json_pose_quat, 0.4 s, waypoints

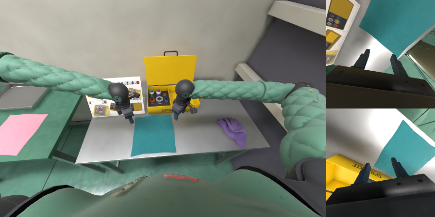R 506 -140 202, 0 0 -100, -68 73 0, 60. L 513 161 200, 0 0 -100, -90 -43 0, 60. Base. Head -5 52. Camera 140 -6 753, 61 -6 -79, -9 -100 0
{"right": {"position": [0.506, -0.140, 0.202], "rotation": [0.001, 0.366, -0.931, 0.001], "gripper": 0.060}, "left": {"position": [0.513, 0.161, 0.200], "rotation": [0.001, 0.847, -0.532, 0.002], "gripper": 0.060}, "base": [0.000, 0.000, 0.000], "head": [-0.090, 0.905]}

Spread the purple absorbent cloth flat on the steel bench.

{"right": {"position": [0.505, -0.140, 0.202]}, "left": {"position": [0.512, 0.160, 0.201]}, "base": [-0.012, 0.013, -0.172]}
